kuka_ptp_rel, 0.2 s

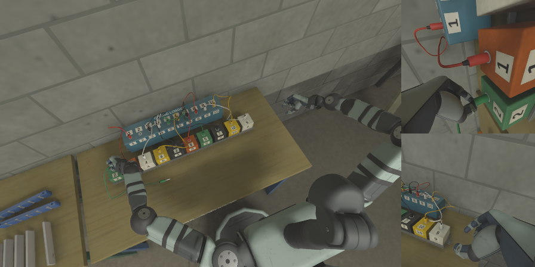R joints 166 32 -20 109 -21 -19 -3, 508 -307 1066, 7 57 -82, 99 -13 -1, 16, tips 13 20 104, 12 59 105, 6 37 63, -8 34 55. L joints 98 51 56 58 32 31 -101, 632 582 907, 2 77 -64, -100 -1 -4, 0, tips 10 -34 102, 14 -45 104, 6 -38 53, -8 -36 47. Torso joints 701. Base. Camera 119 223 1915, 45 -12 -89, -37 -93 -6

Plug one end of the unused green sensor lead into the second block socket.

R: PTP_REL {A1 0.06, A2 0.01, A3 -0.04, A4 0.02, A5 -0.01, A6 -0.03, A7 -0.01}
R: GRIP(15.9)
L: PTP_REL {A1 0.84, A2 0.14, A3 0.00, A4 0.35, A5 0.69, A6 -0.02, A7 -0.08}
